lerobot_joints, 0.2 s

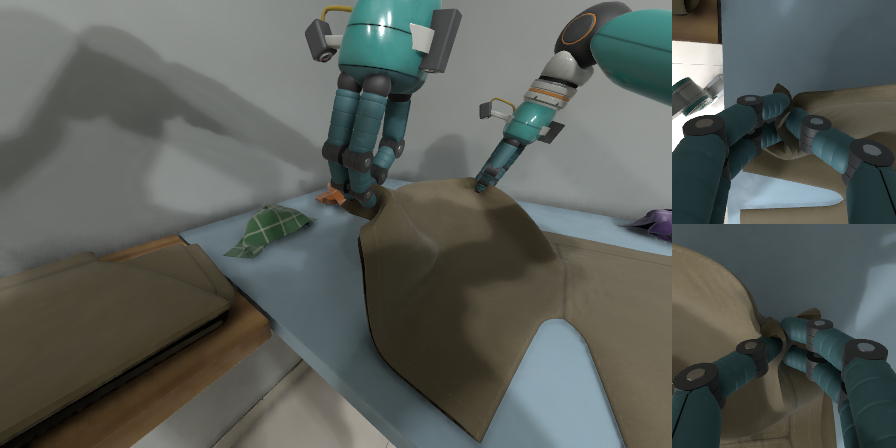R joints 67 45 -9 73 58 -99 57, 636 -295 51, 20 25 -95, 77 -64 0, 0, tips 0 -9 145, 12 6 146, -12 5 146. L joints 115 31 -76 103 -89 95 57, 415 -27 105, 11 13 -99, 77 -64 0, 0, tips 0 9 145, 12 -4 146, -12 -5 146. Torso joints 423. Base. Head 0 25. Camera 195 1 168, 91 0 -42, 0 -100 0
{"right_j1.pos": 67.5, "right_j2.pos": 44.9, "right_j3.pos": -9.3, "right_j4.pos": 73.1, "right_j5.pos": 58.4, "right_j6.pos": -99.4, "right_j7.pos": 57.3, "right_grip.pos": 0, "right_thumb_x.pos": 0.0, "right_thumb_y.pos": -8.9, "right_thumb_z.pos": 145.1, "right_index_x.pos": 11.5, "right_index_y.pos": 5.5, "right_index_z.pos": 146.3, "right_middle_x.pos": -11.5, "right_middle_y.pos": 5.3, "right_middle_z.pos": 145.8, "left_j1.pos": 114.6, "left_j2.pos": 31.2, "left_j3.pos": -76.4, "left_j4.pos": 103.3, "left_j5.pos": -89.4, "left_j6.pos": 95.3, "left_j7.pos": 56.8, "left_grip.pos": 0, "left_thumb_x.pos": 0.0, "left_thumb_y.pos": 8.6, "left_thumb_z.pos": 145.0, "left_index_x.pos": 11.5, "left_index_y.pos": -4.2, "left_index_z.pos": 146.1, "left_middle_x.pos": -11.5, "left_middle_y.pos": -5.1, "left_middle_z.pos": 145.9, "t1.pos": 423.3, "forward.pos": 0.0, "left.pos": 0.0, "turn_left.pos": 0.0, "pan.pos": -0.1, "tilt.pos": 25.0}

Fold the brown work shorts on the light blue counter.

{"right_j1.pos": 67.3, "right_j2.pos": 45.0, "right_j3.pos": -9.1, "right_j4.pos": 73.2, "right_j5.pos": 58.5, "right_j6.pos": -99.4, "right_j7.pos": 57.2, "right_grip.pos": 0, "right_thumb_x.pos": 0.0, "right_thumb_y.pos": 18.8, "right_thumb_z.pos": 128.1, "right_index_x.pos": 11.5, "right_index_y.pos": -16.2, "right_index_z.pos": 134.2, "right_middle_x.pos": -11.5, "right_middle_y.pos": -15.4, "right_middle_z.pos": 134.7, "left_j1.pos": 114.8, "left_j2.pos": 30.9, "left_j3.pos": -76.4, "left_j4.pos": 103.2, "left_j5.pos": -89.4, "left_j6.pos": 95.4, "left_j7.pos": 57.0, "left_grip.pos": 0, "left_thumb_x.pos": 0.0, "left_thumb_y.pos": -19.3, "left_thumb_z.pos": 127.5, "left_index_x.pos": 11.5, "left_index_y.pos": 18.1, "left_index_z.pos": 133.5, "left_middle_x.pos": -11.5, "left_middle_y.pos": 15.7, "left_middle_z.pos": 134.9, "t1.pos": 423.4, "forward.pos": -8.2, "left.pos": -9.4, "turn_left.pos": 0.0, "pan.pos": 0.0, "tilt.pos": 25.0}
